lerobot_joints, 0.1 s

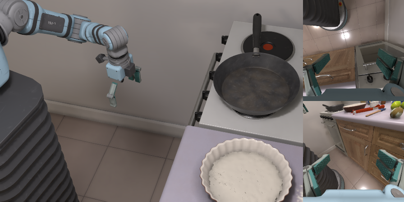R joints 8 40 55 -69 77 -97, 396 -316 901, 44 80 -40, 84 -53 -13, 120. L joints 5 47 121 54 -115 25, 297 353 971, 0 0 -100, 0 100 0, 120. Torso joints 442. Camera 1035 -572 2144, -39 57 -72, 87 49 -8
{"right_j1.pos": 7.8, "right_j2.pos": 39.6, "right_j3.pos": 55.2, "right_j4.pos": -69.1, "right_j5.pos": 76.8, "right_j6.pos": -96.6, "right_grip.pos": 100, "left_j1.pos": 4.8, "left_j2.pos": 47.3, "left_j3.pos": 121.5, "left_j4.pos": 54.0, "left_j5.pos": -114.8, "left_j6.pos": 25.1, "left_grip.pos": 100, "t1.pos": 442.0}

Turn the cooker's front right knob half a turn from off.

{"right_j1.pos": 7.4, "right_j2.pos": 40.0, "right_j3.pos": 56.3, "right_j4.pos": -68.9, "right_j5.pos": 76.5, "right_j6.pos": -95.8, "right_grip.pos": 100, "left_j1.pos": 5.2, "left_j2.pos": 47.6, "left_j3.pos": 121.7, "left_j4.pos": 54.6, "left_j5.pos": -115.2, "left_j6.pos": 25.5, "left_grip.pos": 100, "t1.pos": 415.2}
